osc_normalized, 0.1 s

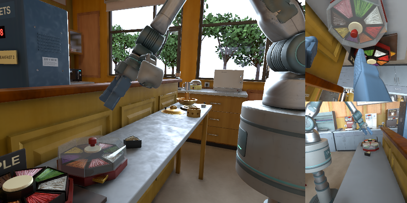R 579 241 206, 37 41 -83, -74 67 0, 70. Base. Camera 264 743 309, 32 -93 -15, -94 -33 3

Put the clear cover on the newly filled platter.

done
